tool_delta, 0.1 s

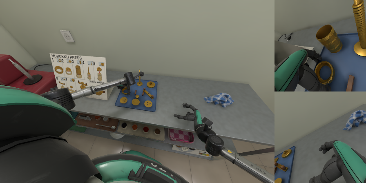R 253 506 278, -59 49 64, 74 -1 68, 83, tips 15 -2 125, 24 96 125, 6 96 125, -10 40 66, -21 39 60. L -105 533 481, -2 100 1, 61 2 -79, 80, tips 15 0 125, 24 -94 125, 7 -94 126, -10 -40 66, -21 -39 59. Base. Head 23 46. Camera 560, -2 76 65, 100 3 0

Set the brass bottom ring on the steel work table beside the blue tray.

R500501501500500500501t500500500i499500500m500500500r500500499l500500500 L500499499497500500501t500500500i500500500m501498502r500500501l500500500 B500500500
